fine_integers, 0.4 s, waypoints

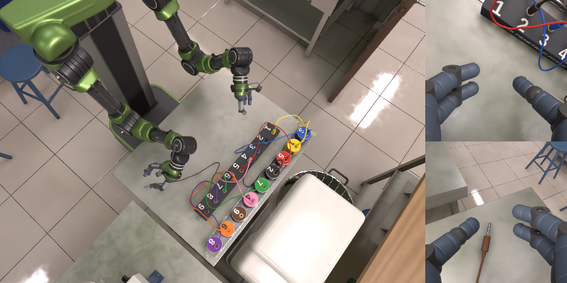R 486 -319 114, -49 -65 -58, -87 42 26, 36, tips 0 -27 146, 12 26 147, -12 26 147. L 586 185 162, 35 -2 -94, 41 -89 18, 36, tips 0 27 145, 12 -26 147, -12 -26 147. Base. Camera 855 -362 1369, -21 26 -94, 76 65 1
48567,-31880,11352,12961,-17916,3379,3598,0,-2720,14551,1151,2578,14652,-1152,2599,14665,58637,18475,16180,29127,6875,5247,3625,0,2718,14529,1151,-2603,14672,-1152,-2632,14657,0,0,0

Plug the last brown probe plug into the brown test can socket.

48577,-31890,11445,12956,-17909,3382,3599,0,-2713,14555,1152,2568,14657,-1151,2607,14660,58668,18555,12062,29133,6874,5255,3642,0,2713,14524,1151,-2593,14678,-1151,-2619,14696,0,0,-1
